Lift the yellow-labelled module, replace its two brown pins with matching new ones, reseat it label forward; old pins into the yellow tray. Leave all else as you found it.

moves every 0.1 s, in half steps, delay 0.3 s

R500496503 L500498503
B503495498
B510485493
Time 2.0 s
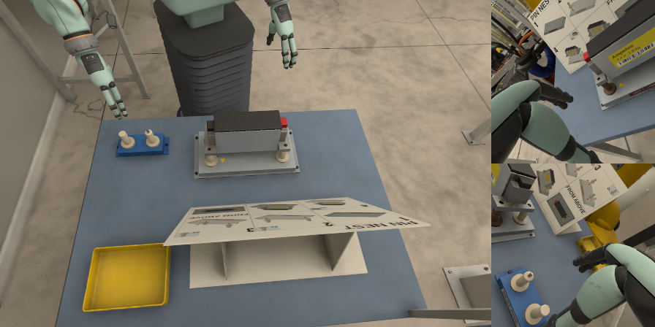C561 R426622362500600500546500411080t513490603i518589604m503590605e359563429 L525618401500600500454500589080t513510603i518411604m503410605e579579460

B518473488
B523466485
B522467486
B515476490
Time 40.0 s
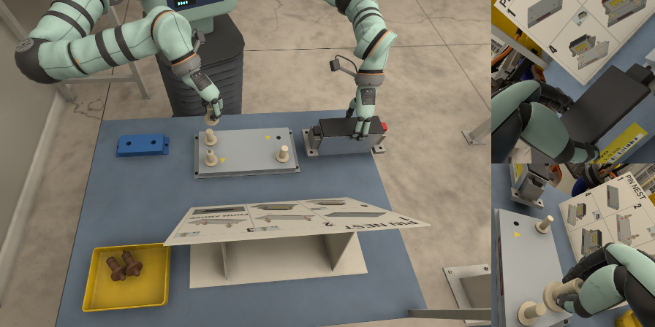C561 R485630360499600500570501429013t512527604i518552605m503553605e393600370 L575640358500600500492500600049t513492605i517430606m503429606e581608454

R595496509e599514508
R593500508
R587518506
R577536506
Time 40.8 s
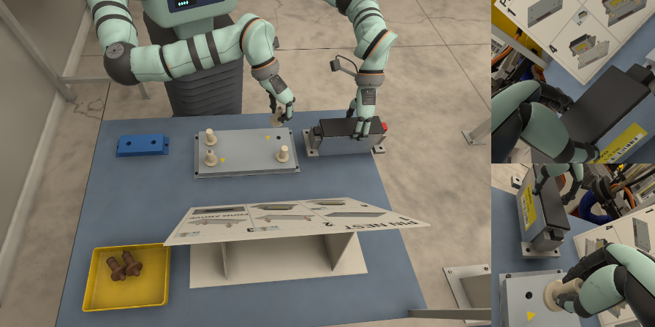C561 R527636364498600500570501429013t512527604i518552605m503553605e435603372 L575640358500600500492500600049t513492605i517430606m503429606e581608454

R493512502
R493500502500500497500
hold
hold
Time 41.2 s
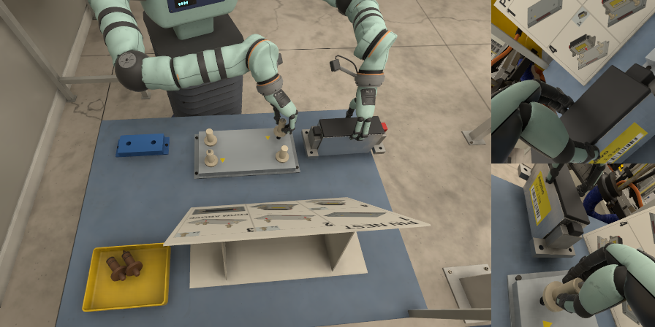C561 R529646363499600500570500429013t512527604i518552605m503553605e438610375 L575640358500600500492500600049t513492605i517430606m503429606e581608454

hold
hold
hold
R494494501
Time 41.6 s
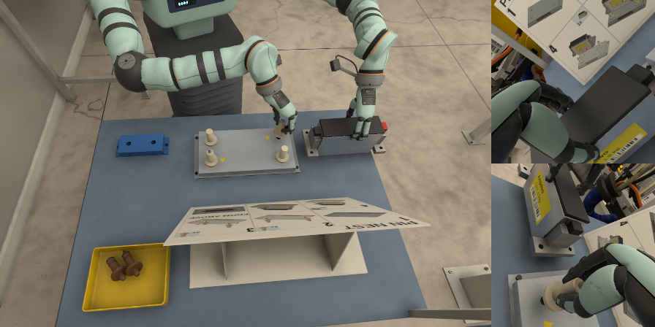C561 R529647363500600500570500429013t512527604i518552605m503553605e438610375 L575640358500600500492500600049t513492605i517430606m503429606e581608454

hold
hold
hold
R495500506500502497500
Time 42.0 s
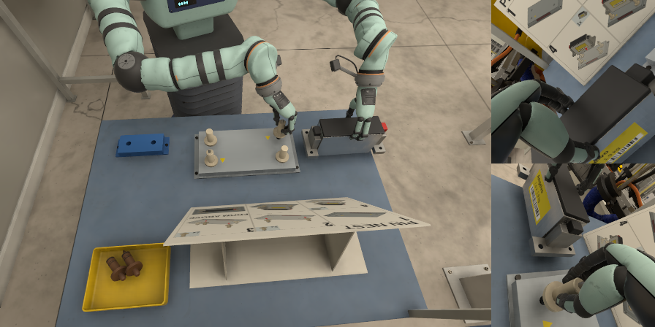C561 R529647363500600500570500429013t512527604i518552605m503553605e437610375 L575640358500600500492500600049t513492605i517430606m503429606e581608454

R494506508
R494510508
R496510505
R495512503
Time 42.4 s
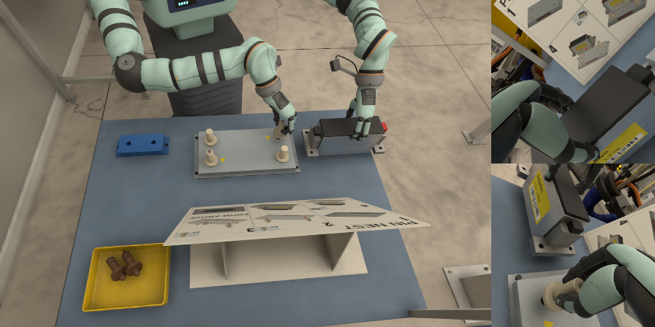C561 R529648363501600500570499428013t512527604i518552605m503553605e437611375 L575640358500600500492500600049t513492605i517430606m503429606e581608454

R495514503
R495512503
R495510503
hold
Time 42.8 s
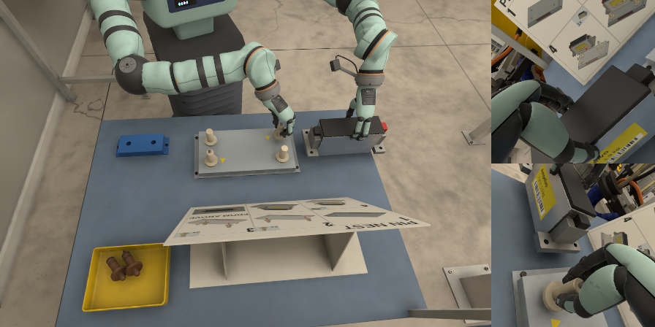C561 R529651364501600500570499428013t512527604i518552605m503553605e437613375 L575640358500600500492500600049t513492605i517430606m503429606e581608454

hold
Rt501505499i500496499
R495494503t500502500i500498500m500499500
Rt500499500i500501500m500501500
R495492503t500499500i500501500 L495480503
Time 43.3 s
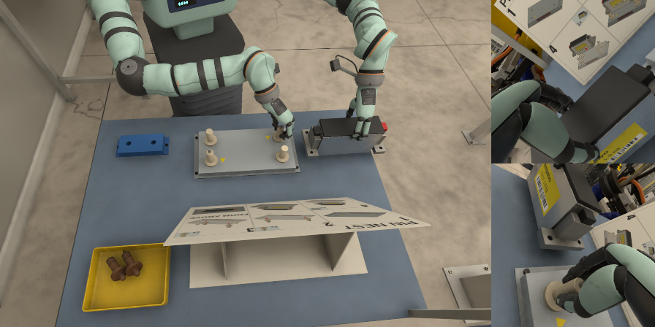C561 R529654364501600500570499428013t512528604i518552605m503553605e437615375 L575640358500600500492500600049t513492605i517430606m503429606e581608454

R495482503t500498500i500502500m500502500 L495472503
R495466503t500497500i500502500m500503500 L495462503
R492440504t500494500i500506500m500506500 L493444505
R483422502t500489500i500511499m500511500 L491426505
R450432501t500484500i500515499m500515500 L482410503
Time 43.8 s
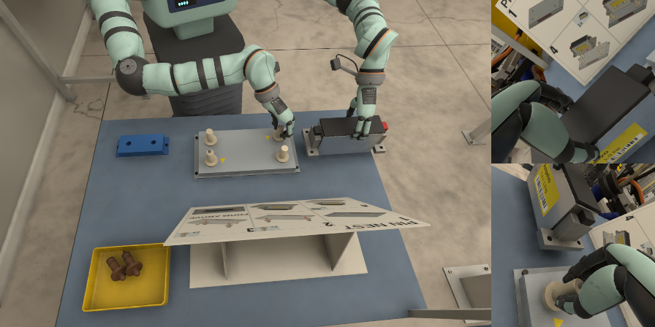C561 R529652363501600500570499428017t512525604i518554606m503555605e437614375 L575639358500600500492500600049t513492605i517430606m503429606e581608454

R414456498t500485500i500514500m500513500 L466402501
R397478494 L443412501
R390492494 L424430498
R390494494 L410454497
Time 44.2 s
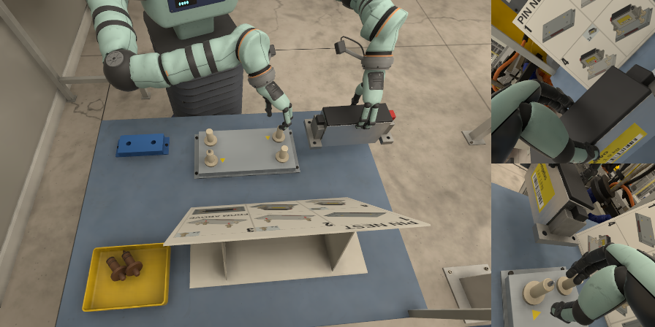C561 R522638363502600500570499428041t512513605i518567605m503568605e433608372 L573625358499600500492500600049t513492605i517430606m503429606e581602452

R390494494 L399470498
R391496495 L393480499
R391496495 L393484499
R390496494 L393486499
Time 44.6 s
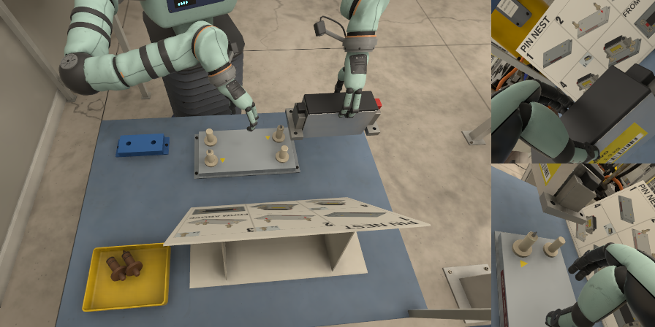C561 R499637360502600499570498428054t512506604i518573606m503573605e411607368 L556615356500600500492500600049t513492605i517430606m503429606e578595447

R391496495 L392484498e452502454
R391494495 L392484498e448500456
R391494495 L397486497e447492458
R398496496500498503500 L409488499e451490466
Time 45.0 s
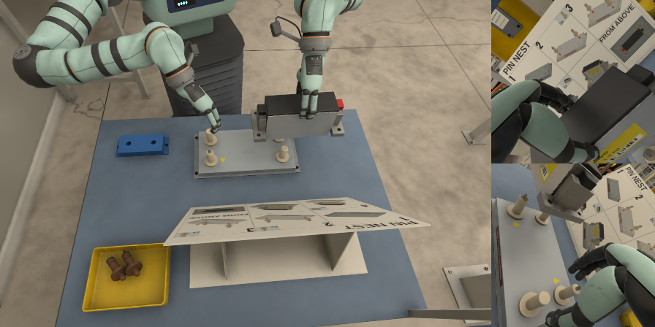C561 R476636358502600500570498428055t512506604i518573606m503573605e387605371 L533615355500600500492500600049t513492605i517430606m503429606e571593439

R413498497 L425494501498500499500e457496471
R437494498 L446506503e469504481
R463496501 L466520504e480516489
R485494503 L485516503e488514496
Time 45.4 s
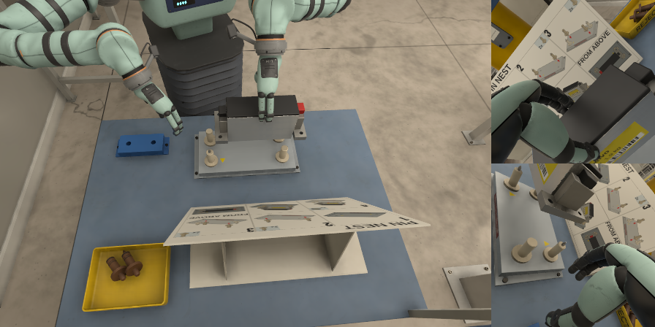C561 R453636356501600500570499429055t512506604i518573606m503573605e364599382 L511616353500600500492500600049t513492605i518430606m503429606e560592430

L496508505499502502500e496510499
R499496504 L501496506e500504500
Le498498499
hold
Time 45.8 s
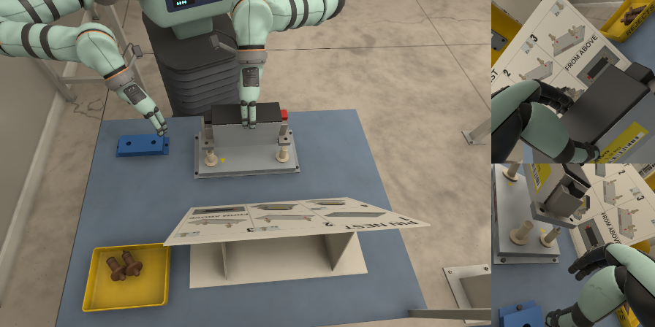C561 R446636355501600500570499429055t512506604i518573606m503573605e356594389 L504622352500600500492500600049t513492605i518430606m503429606e555595427

hold
hold
hold
R503496505 L502486507
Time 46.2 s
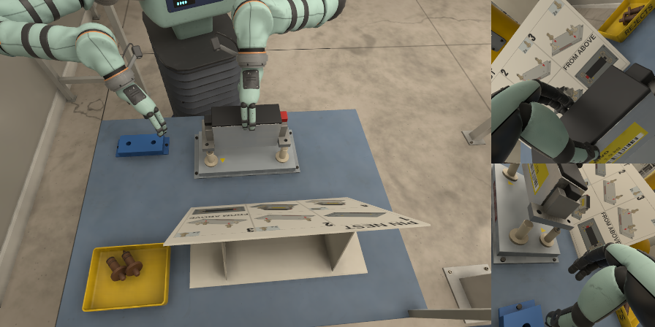C561 R446636355501600500570500429055t512506604i518573606m503573605e356594389 L504623352500600499493501600049t513492605i517430606m503429606e555596427

R505496507 L505486507
R505496507 L505486507
hold
hold
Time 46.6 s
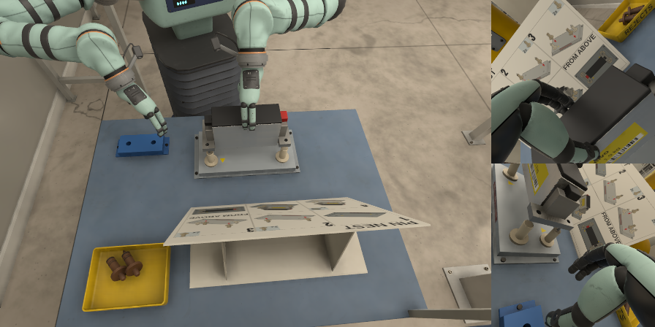C561 R446636355501600500570500429055t512506604i518573606m503573605e356594389 L504624352500600499493501600049t513492605i517430606m503430606e556596427

hold
L501488506
L501492506
L501496506
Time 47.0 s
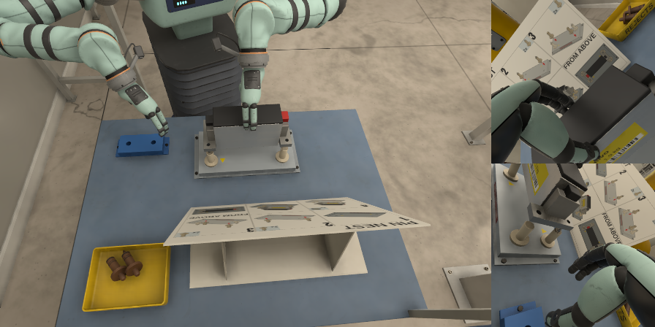C561 R446636355501600500570500429055t512506604i518573606m503573605e357595389 L505624352500600499493501600049t513492605i517430606m503429606e556596427

L501498506
L501498506
L501498506
L501498506
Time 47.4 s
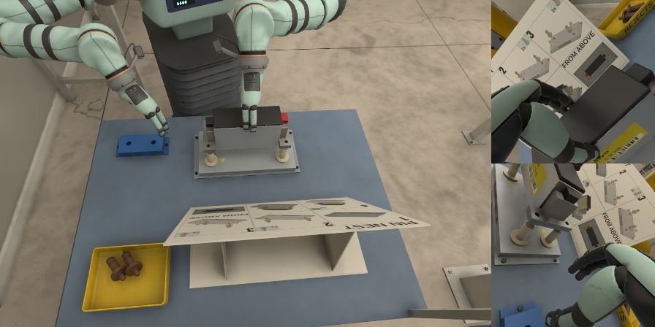C561 R446636355501600500570500429055t512506604i518573606m503573605e357595389 L505626352500600499493501600049t513492605i517430606m503429606e556597427

L501496506
L501494506
L501492506
hold
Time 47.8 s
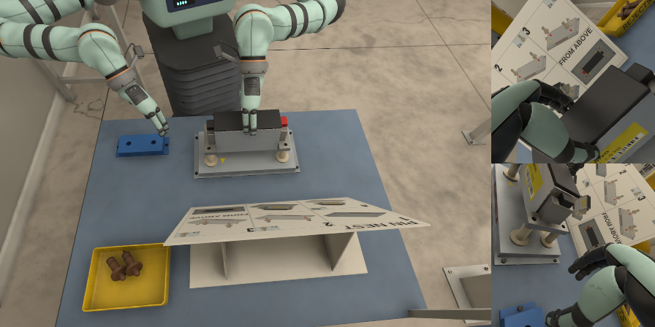C561 R446636355501600500570500429055t512506604i518573606m503573605e357595389 L505629352500600499493501600049t513492605i517430606m503429606e556599428

hold
hold
L499498504t501478497i500514499m500508499
L499496504t500499500i500500501m500500501
Lt500501500i500499500m500499500
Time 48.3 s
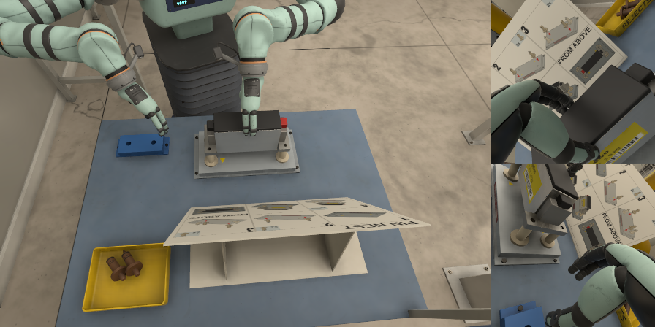C561 R446636355501600500570500429055t512506604i518573606m503573605e357595389 L505629352500600499493501600049t513492605i517430606m503429606e556600428

R500496503 Lt500502500i500499500m500499500
Lt500502499i500499499m500499499
L502494504t501502500i500498500m500498500
L502484504t501509499i500491499m500492499
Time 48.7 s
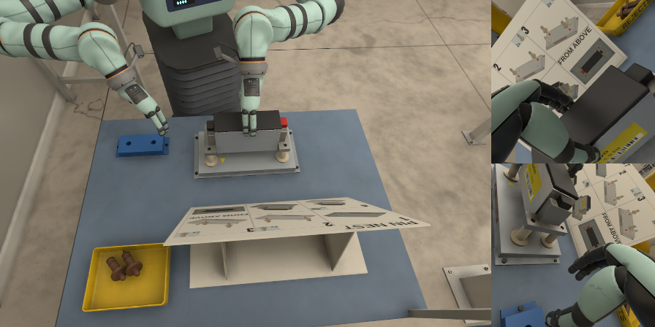C561 R446636356501600500570500429055t512506604i518573606m503573605e357595389 L505629352500600499493501600053t512494605i517428606m503427606e556600428

L502468504t500511499i500489500m500488499
L504442511t500514499i500487499m501485499
L510424523t500510499i500491499
L523432552m500495500
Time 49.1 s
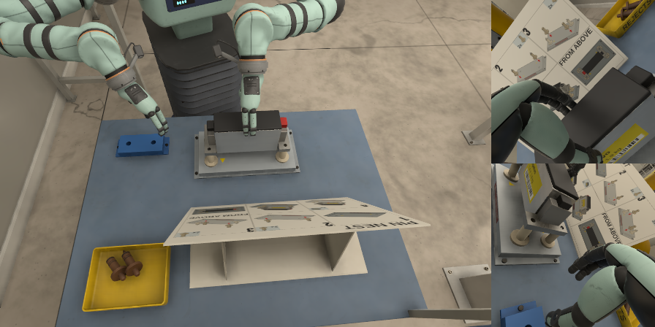C561 R446636356501600500570500429055t512506604i518573606m503573605e357595388 L505627353500600499493501600064t513499604i517422606m503423606e556599427

L536448577m500499500
L541462587
L539470580
L528478558
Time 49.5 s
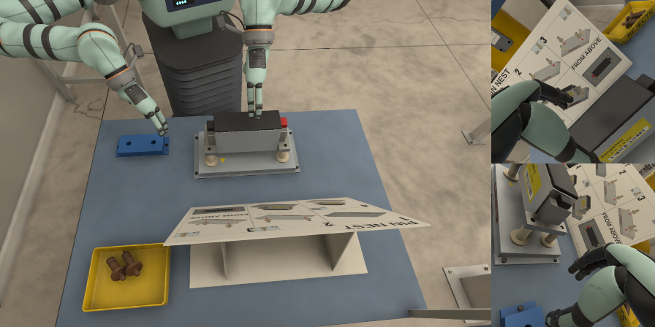C561 R446636355501600500570499429055t512506604i518573606m503573605e357595388 L508614360500600498493502600080t513511603i518412605m503410605e560591430

L517486537
L508492519
L502496507
hold
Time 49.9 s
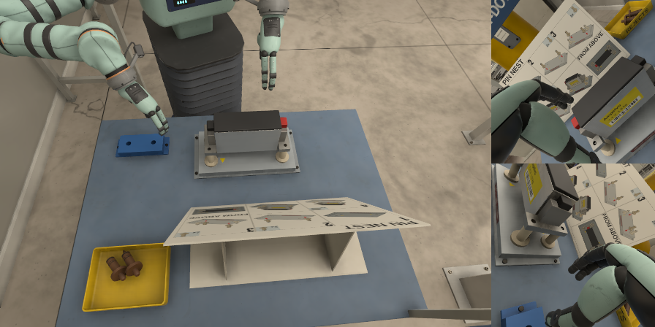C561 R447636356501600500570499429055t512506604i518573606m503573605e357595389 L515608375500600498493502600080t513511603i518412605m503410605e571586440

hold
hold
hold
L500498503
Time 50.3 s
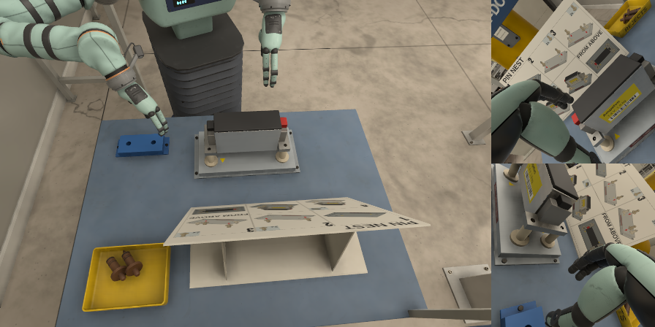C561 R446636355501600500570500429055t512506604i518573606m503573605e357595388 L515608376500600499493501600080t513511603i518412605m503410605e573585442

hold
hold
hold
L500498503
